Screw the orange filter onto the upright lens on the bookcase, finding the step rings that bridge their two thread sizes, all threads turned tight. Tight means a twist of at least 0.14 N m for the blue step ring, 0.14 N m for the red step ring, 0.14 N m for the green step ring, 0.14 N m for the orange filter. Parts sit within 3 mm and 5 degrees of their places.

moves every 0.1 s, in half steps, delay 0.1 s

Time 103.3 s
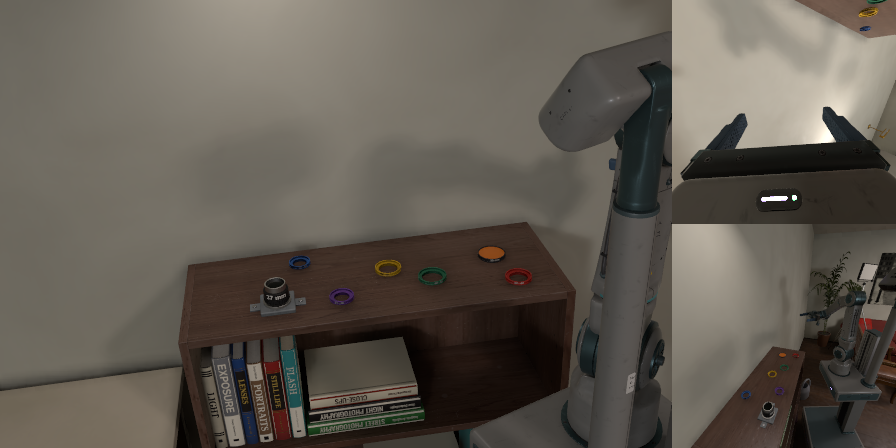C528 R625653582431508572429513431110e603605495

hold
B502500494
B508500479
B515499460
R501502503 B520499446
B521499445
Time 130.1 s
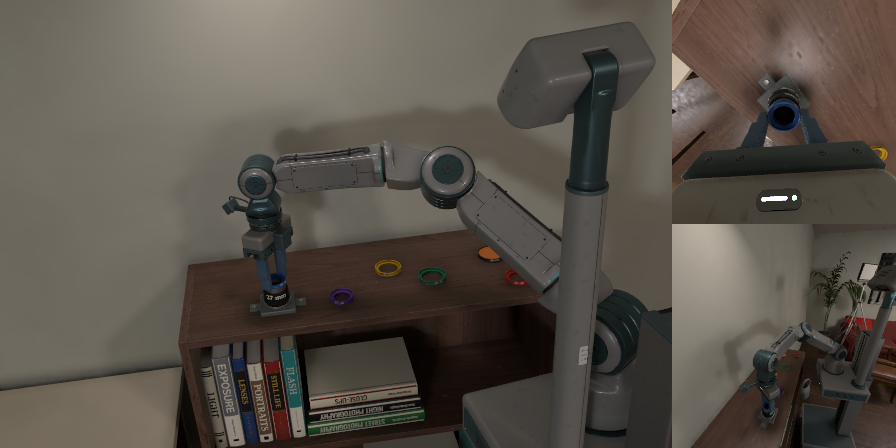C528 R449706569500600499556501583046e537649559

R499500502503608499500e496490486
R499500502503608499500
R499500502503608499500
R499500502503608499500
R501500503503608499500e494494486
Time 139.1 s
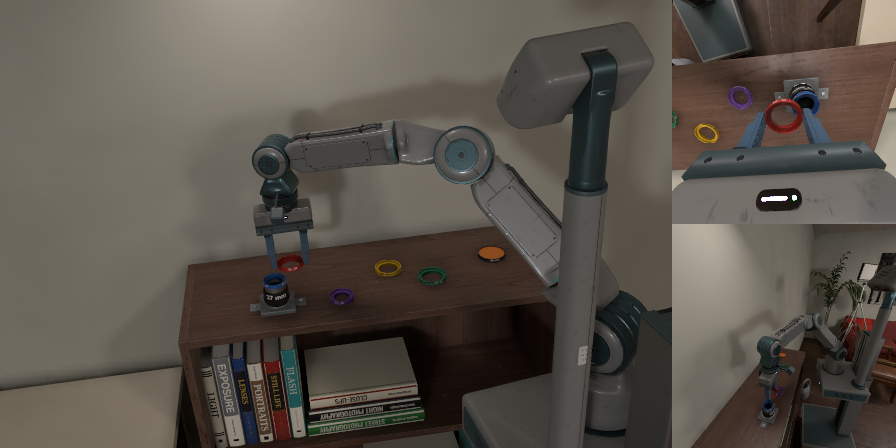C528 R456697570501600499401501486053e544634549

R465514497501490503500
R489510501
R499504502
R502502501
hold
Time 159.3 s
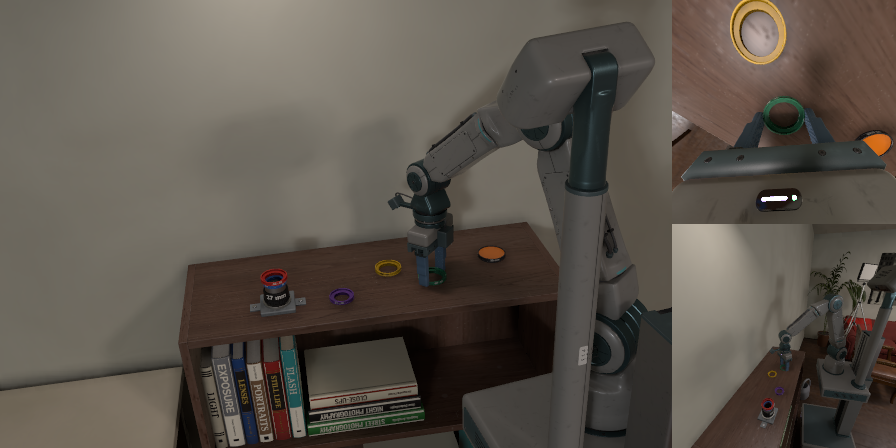C528 R531719585500600500558500581058e575610527

R496462499500496500500
R476442497502472501500
R452430493500444500500
R426436487500424500500
R408452486499412502500
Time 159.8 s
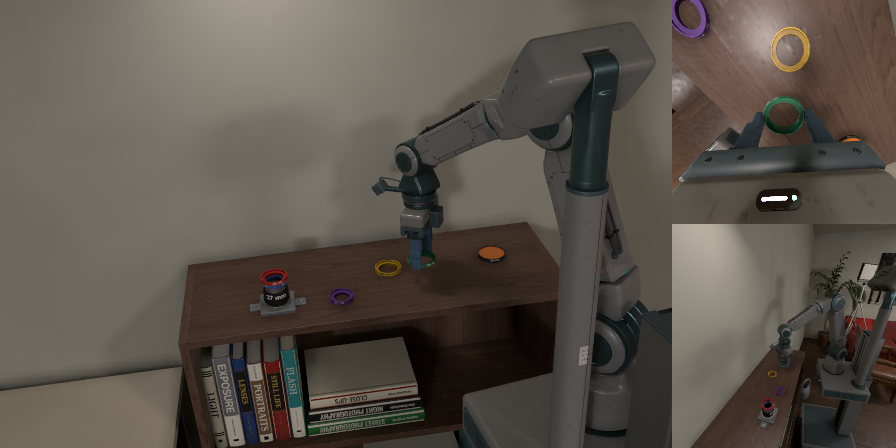C528 R523705583500600500533500594058e577609524

R397466482499408502500
R393474481500408500500
R393478481500406500500
R392482483499406502500
R392486483497406501500
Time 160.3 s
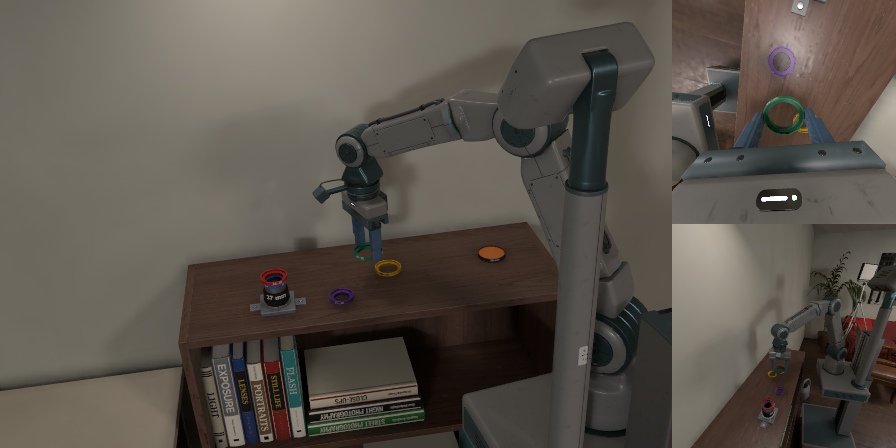C528 R495697578500600500448500585058e567613529

R392488483499406502500
R390488482499408502500
R391490480499408502500
R395496481500412500500
R402502484500422500500
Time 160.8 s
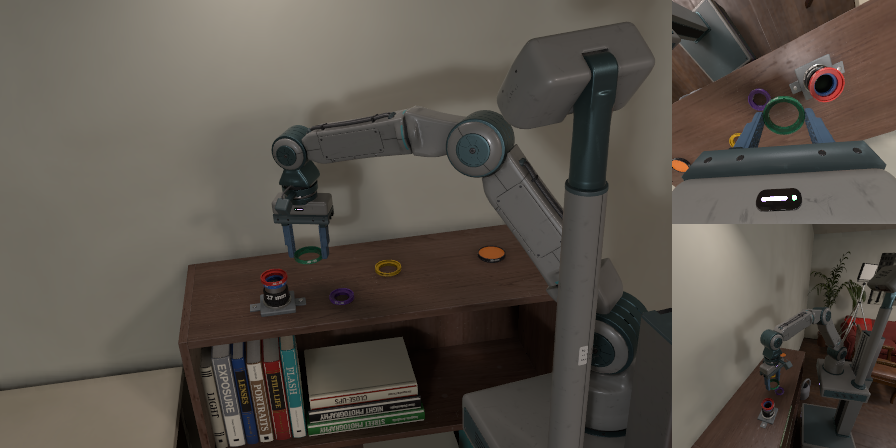C528 R465694572500600500401500514058e549625539

R423510486499446502500
R446518491499472502500
R472516495499488502500
R490510499
R500502500
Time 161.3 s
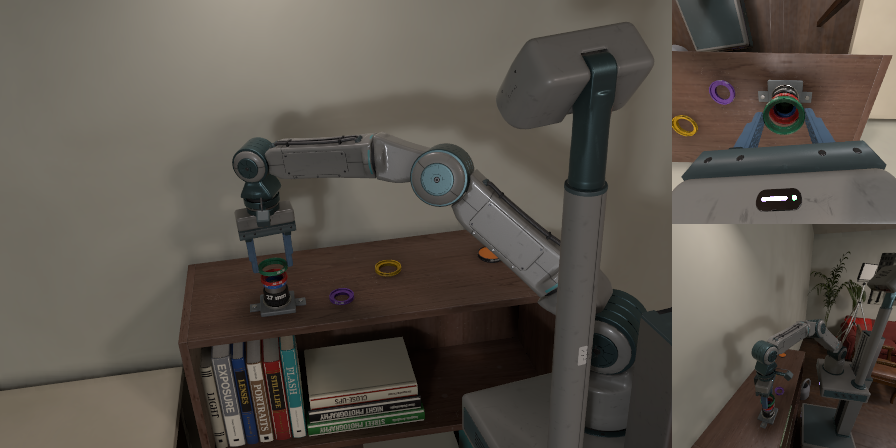C528 R449697569500600499402500478058e533640543

hold
R502500501
hold
hold
R500512500
R500522500
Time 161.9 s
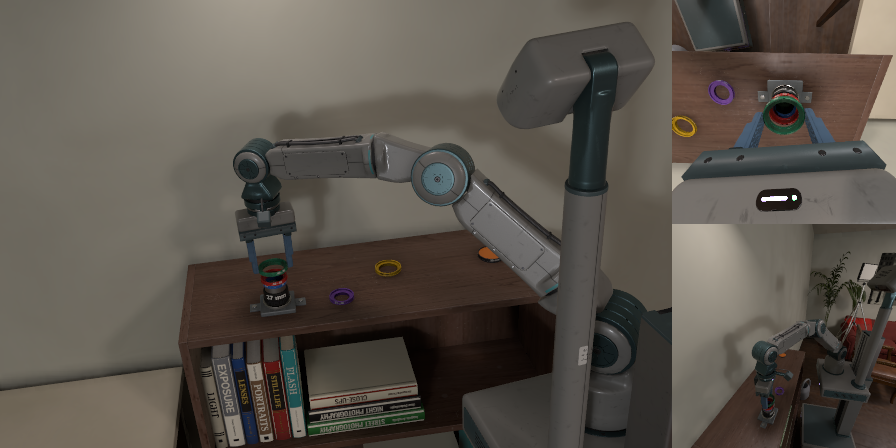C528 R449698569500600499402500478058e534640543

R500522500
R500516500502502501500
R502510501502516501500
R502510501501534498500
R502510501499564497500
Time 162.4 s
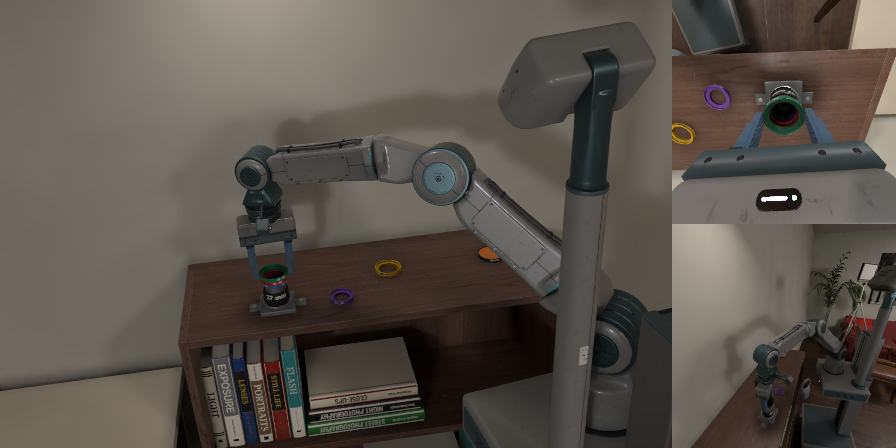C528 R449701569499600500401499487058e534639543

R502510501498590499500
R500510500501602498500
R500510500501604498500
R500510500501604498500
R500508500501604498500
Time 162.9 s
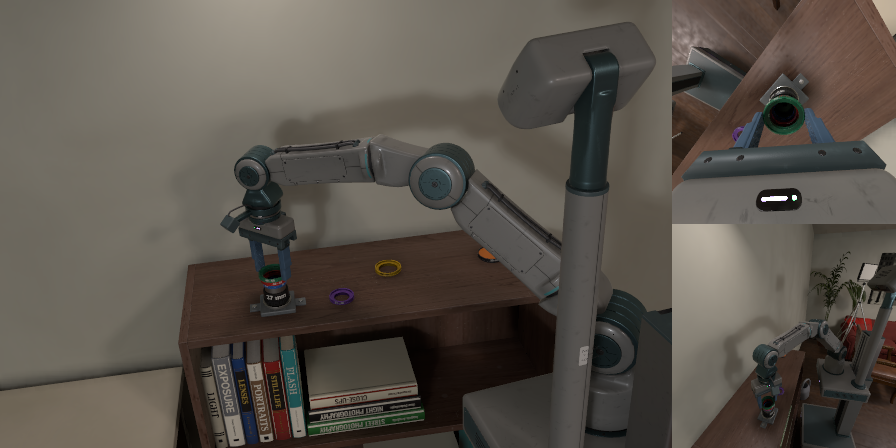C528 R449701569499600500425500566058e532639539

R500508500501606498500e488500477
R500508500501606498500
R500508500501604498500
R499508502500604500500
R499506502500604500500
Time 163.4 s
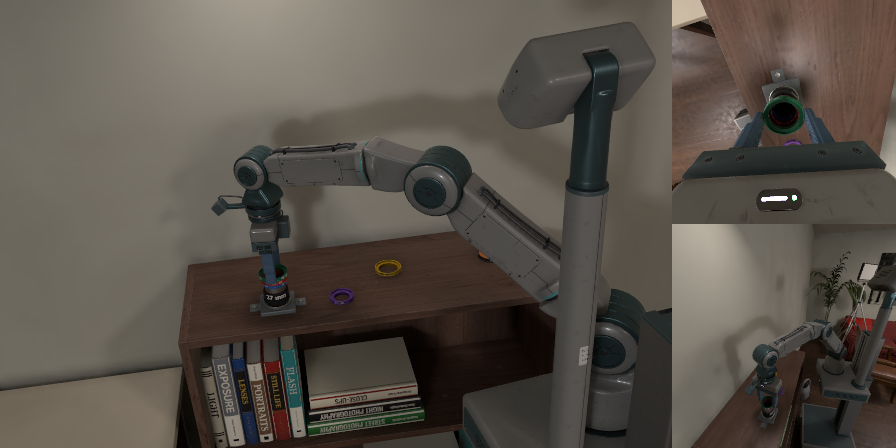C528 R449701569500600500513500599058e530639534

R499506502501604498500
R499506502501606498500
R499506502503606499500
R499506502503604499500
R501504503501604498500
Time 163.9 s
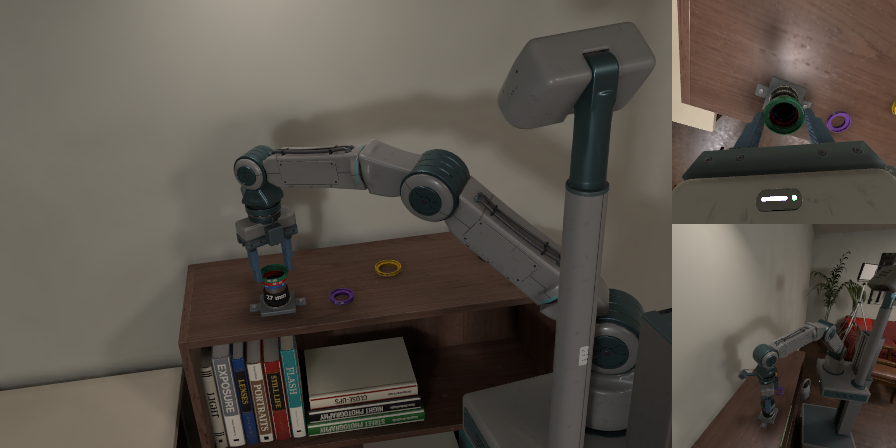C528 R449701569500600500590500544058e528639531

R501504503501604498500
R501504503501604498500
R501504503501606498500
R501504503501604496500
R501504503501588496500e485510481
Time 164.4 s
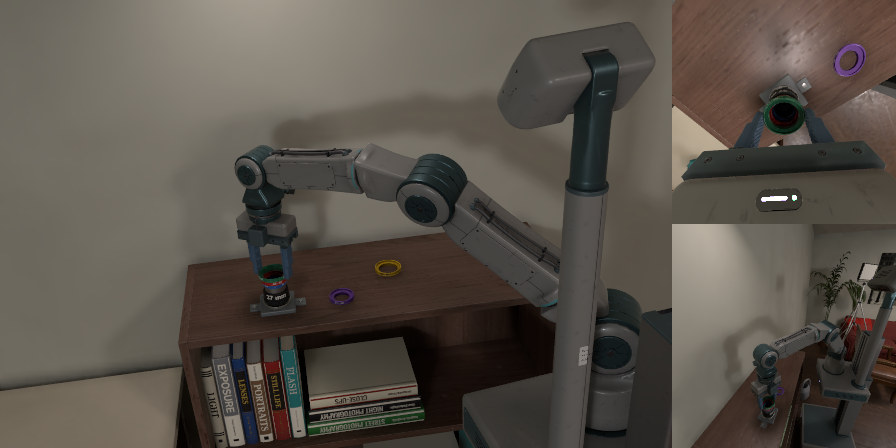C528 R449701569499600499587501451058e527639527

R502504501501570498512
R502504501501544498500
R502504501501514498500
R498500499500462500500
R499498497498416499500
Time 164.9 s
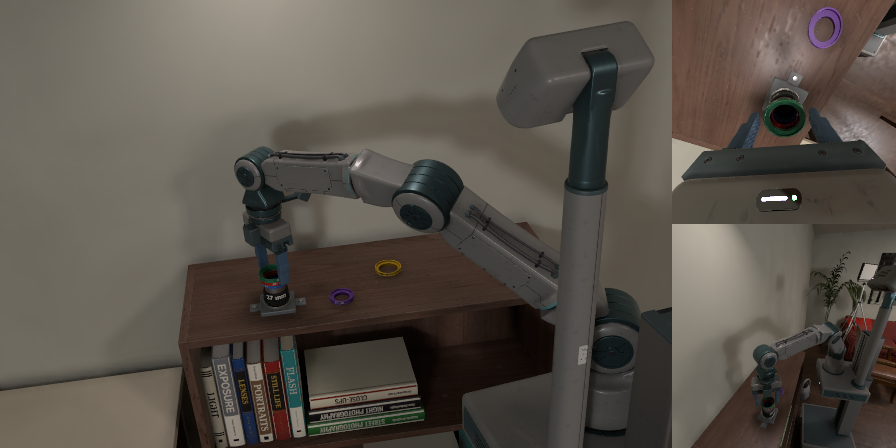C528 R449702570500600500562500421070e525640524

R502498501500398500500
R501500503500394500500
R500500500498392499500
R500500500498392499500
R502500501499394502500
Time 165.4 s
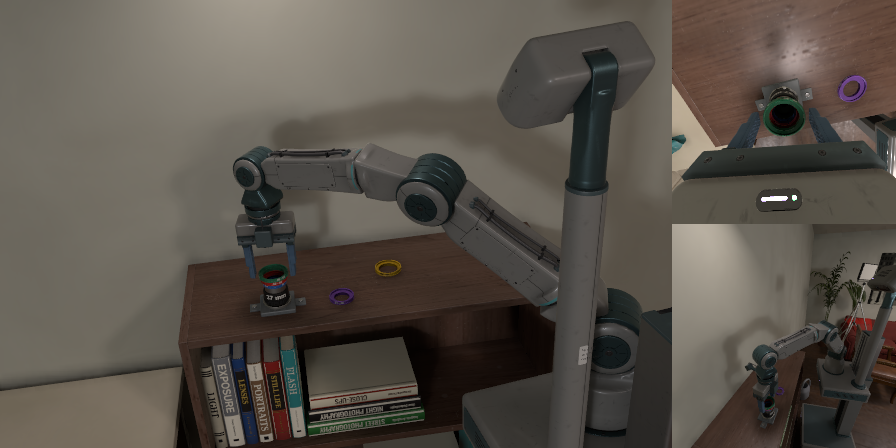C528 R449702570500600500600500507070e527640528

R503498499499394502500
R503498499500394500500
R500502500498394499500
R498502499498392499500
R499500502500392500500
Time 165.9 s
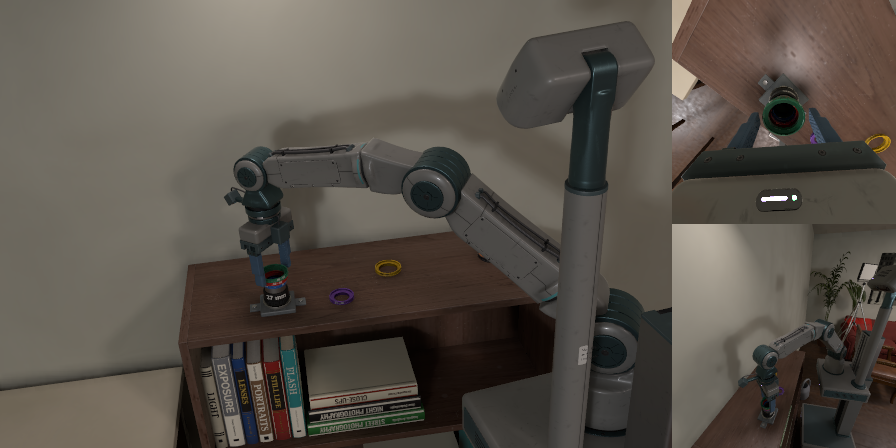C528 R449702569500600500538500593070e530639533

R500500500499394502500
R503500499497394501500
R502500501498394499500e503504509
R500500500500394500500
R498500499500394500500
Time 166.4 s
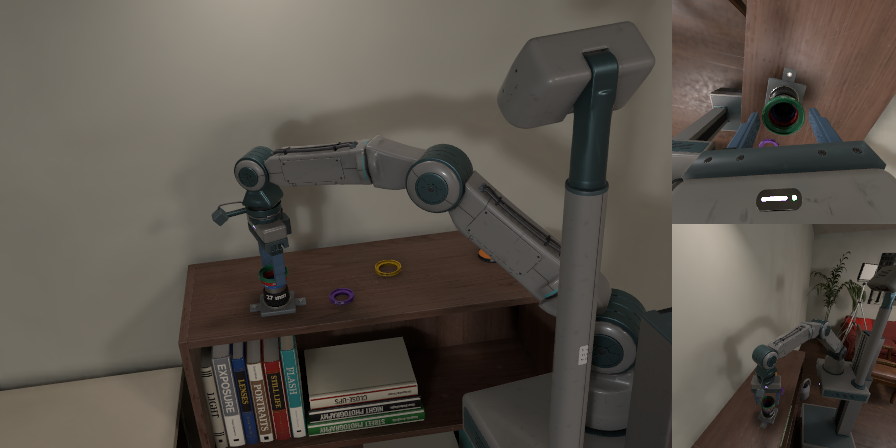C528 R449702569500600500450500587070e531639537

R502498501500392500500
R502500501498392499500
R500500500498396499500
R500500500499412502500
R500500500499430502500
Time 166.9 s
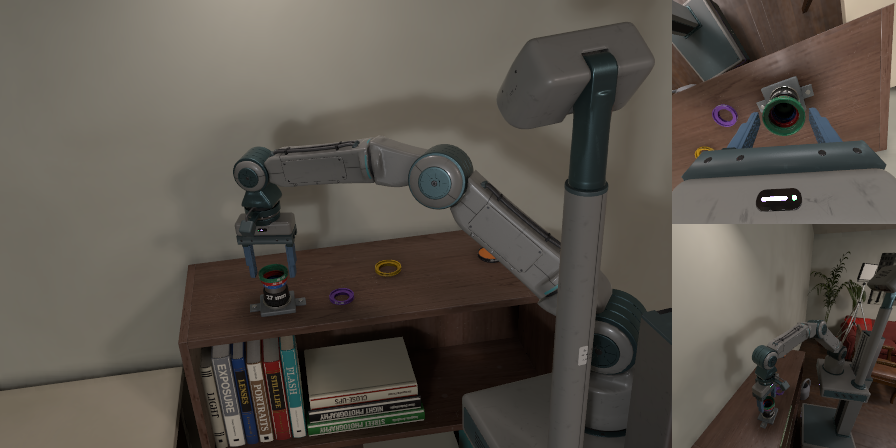C528 R449702569501600500400501506070e532640541

R502498501500460500500
hold
hold
hold
R501500498500504500460
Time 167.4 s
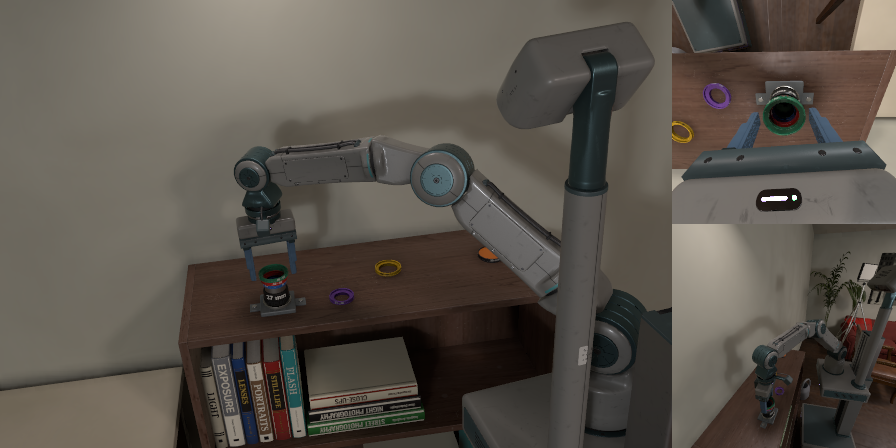C528 R449702570500600500402500481070e533640542

R501500498500514500460
R503500499500550500460
R503500499500586500490
R501500498500604500490
R501500498500608500490
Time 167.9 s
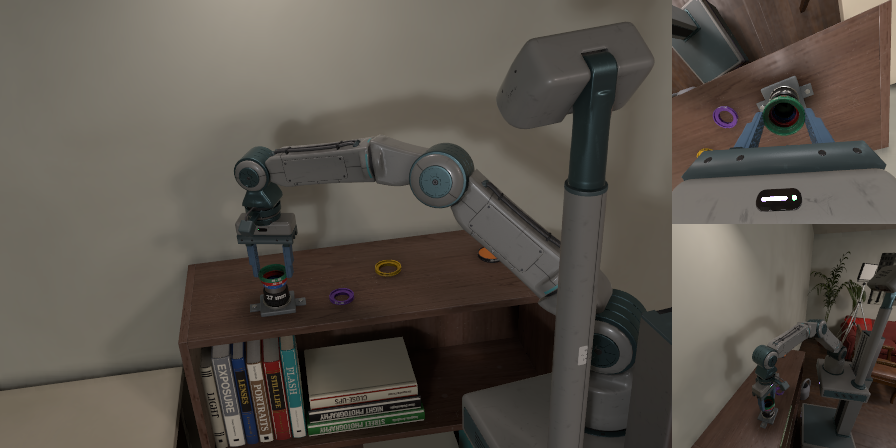C528 R449702569500600500404500527058e533639541

R500500500502606501500
R500500500503606499500
R500500500501608498500
R500500500502608501500
R500500500502606501500
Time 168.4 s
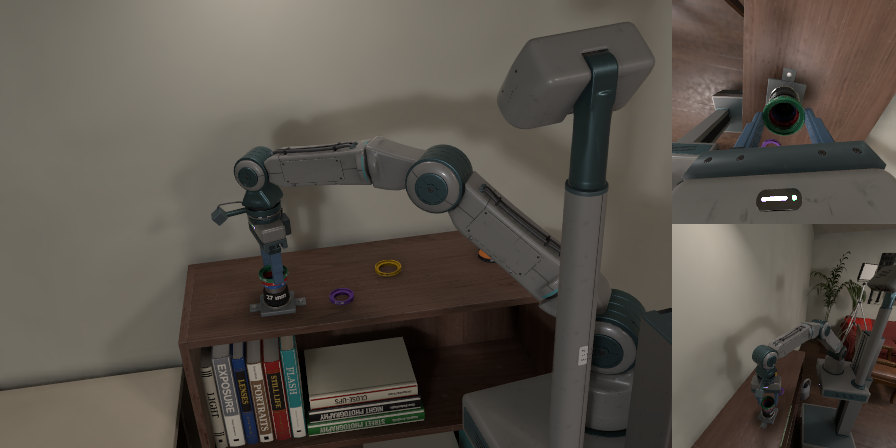C528 R449702569500600499472501596058e531639537

R500500500503606499500
R499500502503606499500
R499500502503608499500
R499500502503608499500e488502477
R499498502503606499500
